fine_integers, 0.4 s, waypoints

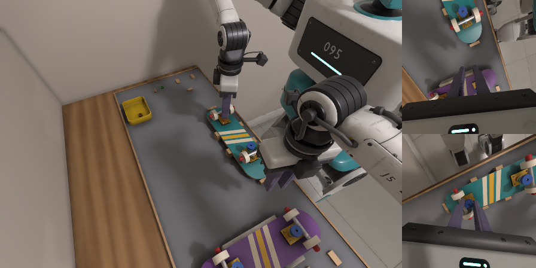R 332 -132 92, 0 0 -100, 45 90 0, 24. L 344 172 143, 0 -1 -100, -99 15 0, 23. Base. Camera 564 297 588, -19 -58 -79, -94 34 -2
33200,-13192,9157,7184,30571,-35,2414,34359,17156,14304,20409,-23838,85,2335,0,0,0

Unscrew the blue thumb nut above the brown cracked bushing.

33169,-13184,9160,6354,30755,-40,36,34333,17188,14300,20410,-23839,87,2335,4,1,6
